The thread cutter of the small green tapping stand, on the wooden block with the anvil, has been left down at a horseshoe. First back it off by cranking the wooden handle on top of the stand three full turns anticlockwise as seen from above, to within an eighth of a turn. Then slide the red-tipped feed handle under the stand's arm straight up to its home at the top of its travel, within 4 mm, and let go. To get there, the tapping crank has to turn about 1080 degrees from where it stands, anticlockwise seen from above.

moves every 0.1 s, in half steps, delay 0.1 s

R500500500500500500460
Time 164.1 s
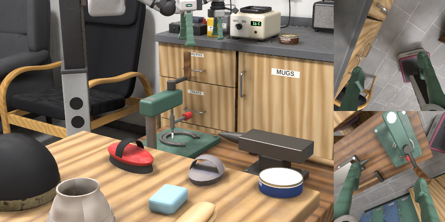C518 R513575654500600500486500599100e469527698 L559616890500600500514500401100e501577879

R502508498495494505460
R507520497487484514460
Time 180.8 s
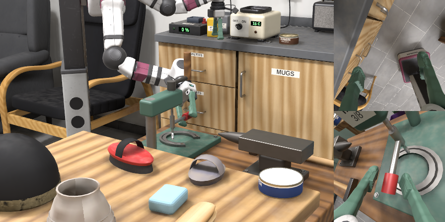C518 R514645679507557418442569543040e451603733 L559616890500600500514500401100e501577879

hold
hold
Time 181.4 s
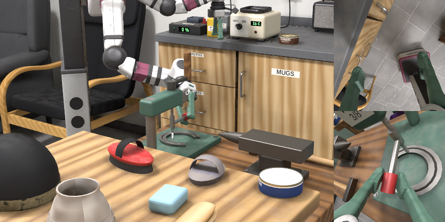C518 R514645679507558419442569544021e451603734 L559616890500600500514500401100e501577879

hold
R502488498
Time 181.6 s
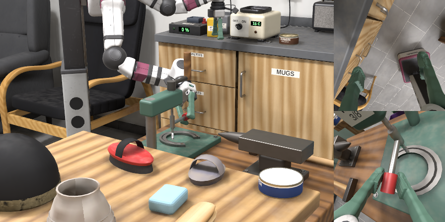C518 R514645679507558419442569544021e451603733 L559616890500600500514500401100e501577879

R502478498
R502470498
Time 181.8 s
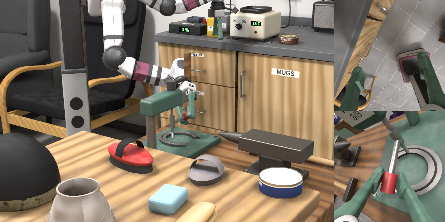C518 R514645679507558419442568544021e451603733 L559616890500600500514500401100e501577879

R502466498
R502468498
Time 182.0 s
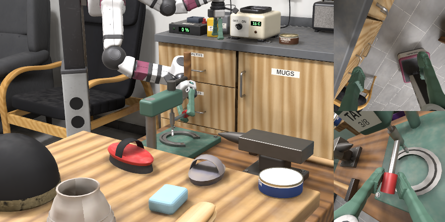C518 R514641679507558419442568544021e450601731 L559616890500600500514500401100e501577879

R502470498
R502474498
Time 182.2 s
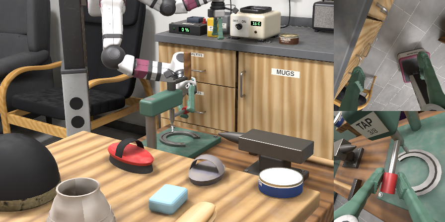C518 R514639679507558419442568544021e450601731 L559616890500600500514500401100e501577879

R502480498
hold
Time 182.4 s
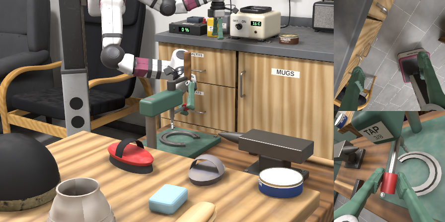C518 R514636679507558419442568544021e450600730 L559616890500600500514500401100e501577879

hold
hold
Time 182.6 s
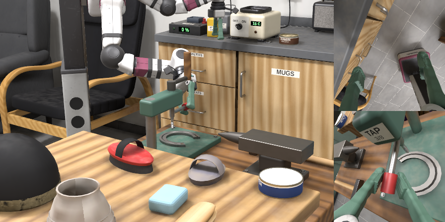C518 R514636679507559419442568544021e450600729 L559616890500600500514500401100e501577879

R502492498496500499529
R502496500
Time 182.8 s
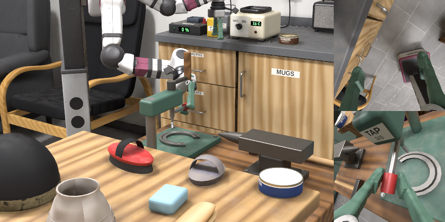C518 R514636679507558419442568544021e450600729 L559616890500600500514500401100e501577879

hold
R502494502
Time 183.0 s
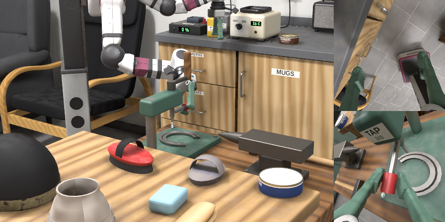C518 R514636679507558419442569544021e450600730 L559616890500600500514500401100e501577879

R500482520
R499466543
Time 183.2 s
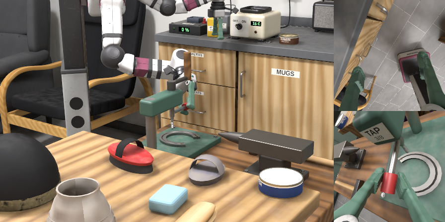C518 R514636679507558419442568544021e450601730 L559616890500600500514500401100e501577879

R495446572
R490438586
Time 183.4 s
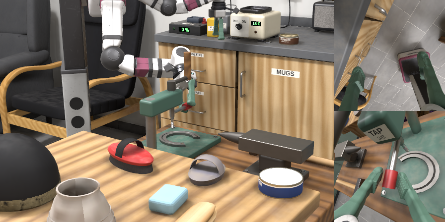C518 R514631686507557418442569543032e449602733 L559616889500600501514501401100e501577879

R491452570500500500500
R496472546
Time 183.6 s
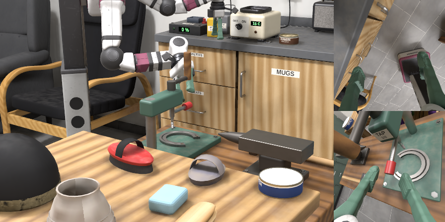C518 R513625693508557418442570543045e449604735 L558616891500600500514500401100e501577879

R498490520
hold
